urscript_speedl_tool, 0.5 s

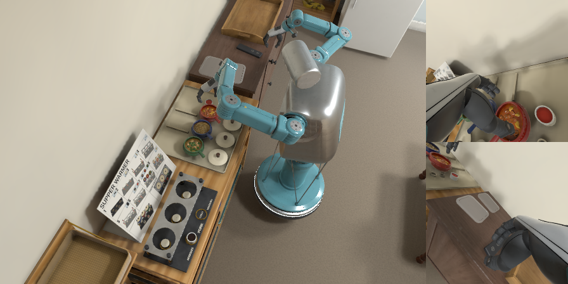R 389 1401 1660, 0 100 0, -98 0 18, 37, tips 15 21 124, 24 73 125, 7 73 125. L 15 1437 1274, 1 100 -1, 92 0 40, 72, tips 15 -3 125, 24 -90 126, 7 -90 125. Base. Camera 1579, 2 82 57, 100 -3 0

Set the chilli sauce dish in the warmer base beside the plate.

speedl(in_tool([0.000, 0.000, 0.000, 0.00, 0.00, 0.00]), a=5) # right
rq_move(156) # right
set_thumb([0.000, 0.000, 0.000]) # right
set_index([0.000, 0.000, 0.000]) # right
set_middle([0.000, 0.000, 0.000]) # right
speedl(in_tool([0.092, 0.049, 0.131, 0.00, 0.00, 0.07]), a=5) # left
rq_move(65) # left
set_thumb([0.000, 0.000, 0.000]) # left
set_index([0.000, 0.000, 0.000]) # left
set_middle([0.000, 0.000, 0.000]) # left
set_base([0.000, 0.000, 0.000])
